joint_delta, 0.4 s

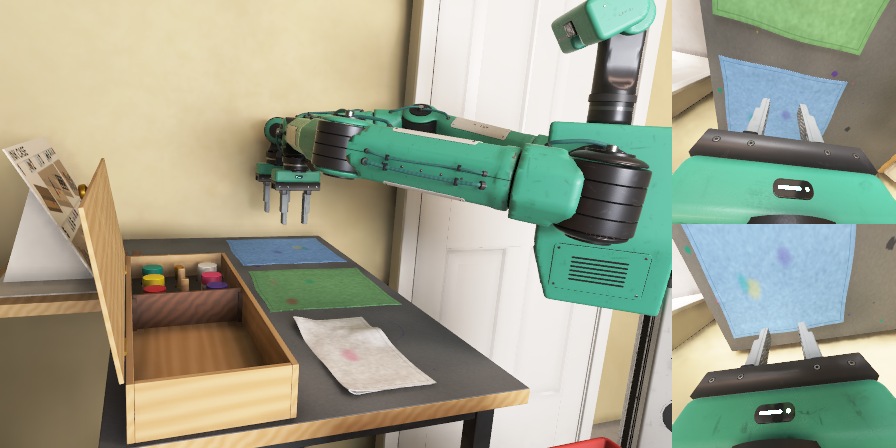R joints 103 12 -122 37 121 -84 67, 816 -205 101, -1 0 -100, 73 68 0, 41. L joints 96 -3 -93 52 96 -91 8, 701 -84 103, 0 0 -100, 73 68 0, 41. Torso joints 558. Base. Camera 150 1051 351, 35 -91 -20, -93 -37 6

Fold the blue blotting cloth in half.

R467497480505501547503500 L466502473508484543504500 B500500500
